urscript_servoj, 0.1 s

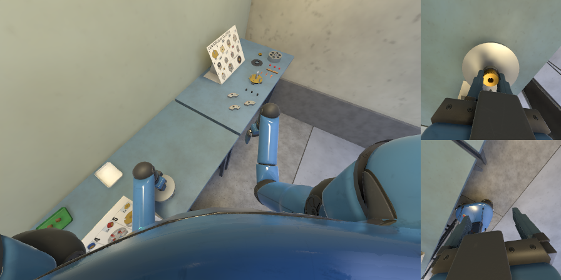R joints 15 11 104 0 -115 -15, 474 -323 180, 0 0 -100, 0 -100 0, 94. L joints -2 -16 119 0 -103 -29, 331 209 100, 0 0 -100, -51 -86 0, 33. Torso joints 845. Base. Camera 96 -10 895, 50 -8 -86, -17 -99 0
servoj([0.2672, 0.1921, 1.8211, -0.0001, -2.0105, -0.2673]) # right
rq_move(0) # right
servoj([-0.0332, -0.2824, 2.0711, -0.0047, -1.7942, -0.5008]) # left
rq_move(167) # left
set_torso([0.845])
set_base([0.000, 0.000, 0.0000])

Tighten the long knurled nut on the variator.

servoj([0.2678, 0.1929, 1.8194, 0.0001, -2.0099, -0.2678]) # right
servoj([-0.0322, -0.2868, 2.0773, -0.0031, -1.7859, -0.6858]) # left
rq_move(137) # left
set_base([0.000, 0.000, -0.0007])
